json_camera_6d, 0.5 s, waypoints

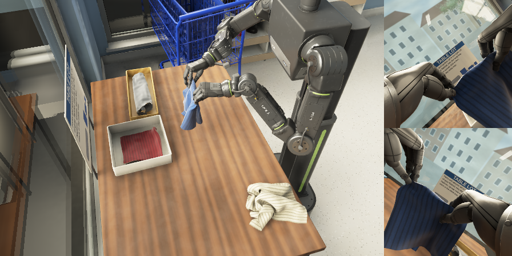R -9 -177 1296, -34 86 38, -82 -8 -57, 0, tips 14 32 106, 20 44 106, 3 43 106, -11 41 104, -23 40 92. L 19 -113 1199, -56 50 66, 83 38 42, 0, tips 13 -30 105, 17 -41 105, 4 -40 105, -11 -38 102, -24 -51 91. Base. Camera 1906, -3 -67 -74
{"right": {"position": [-0.009, -0.177, 1.296], "rotation": [0.463, 0.506, -0.728, -0.817, -0.076, -0.572], "gripper": 0.000, "thumb": [0.014, 0.032, 0.106], "index": [0.020, 0.044, 0.106], "middle": [0.003, 0.043, 0.106], "ring": [-0.011, 0.041, 0.104], "little": [-0.023, 0.040, 0.092]}, "left": {"position": [0.019, -0.113, 1.199], "rotation": [0.038, -0.779, 0.626, 0.827, 0.376, 0.418], "gripper": 0.000, "thumb": [0.013, -0.030, 0.105], "index": [0.017, -0.041, 0.105], "middle": [0.004, -0.040, 0.105], "ring": [-0.011, -0.038, 0.102], "little": [-0.024, -0.051, 0.091]}, "base": [0.000, 0.000, 0.000]}

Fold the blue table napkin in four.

{"right": {"position": [0.021, -0.190, 1.332], "rotation": [0.462, 0.506, -0.728, -0.818, -0.074, -0.571], "gripper": 0.000, "thumb": [0.016, 0.064, 0.092], "index": [0.016, 0.027, 0.099], "middle": [0.004, 0.034, 0.101], "ring": [-0.011, 0.039, 0.102], "little": [-0.023, 0.040, 0.092]}, "left": {"position": [0.050, -0.126, 1.235], "rotation": [0.046, -0.782, 0.622, 0.832, 0.375, 0.409], "gripper": 0.000, "thumb": [0.016, -0.054, 0.095], "index": [0.016, -0.026, 0.098], "middle": [0.004, -0.034, 0.102], "ring": [-0.011, -0.038, 0.102], "little": [-0.023, -0.051, 0.091]}, "base": [0.000, 0.000, 0.000]}
